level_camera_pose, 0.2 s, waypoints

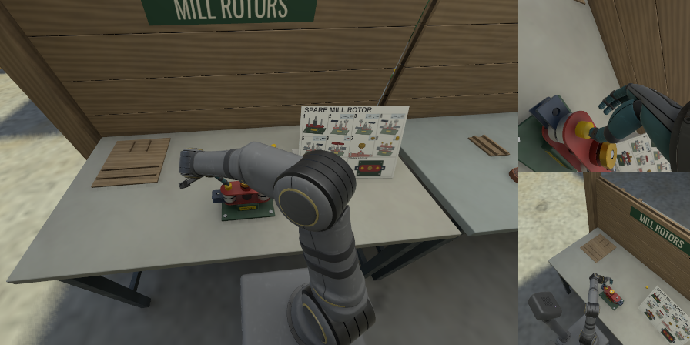R -111 524 438, 36 93 2, -11 2 99, 35, tips 10 15 104, 17 63 105, 3 63 106. Base. Head -6 49. Camera 669, 0 75 66, 100 0 0
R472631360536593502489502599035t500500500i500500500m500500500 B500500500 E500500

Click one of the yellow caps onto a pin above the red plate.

R473634360536593502490501599020t505504500 E499500
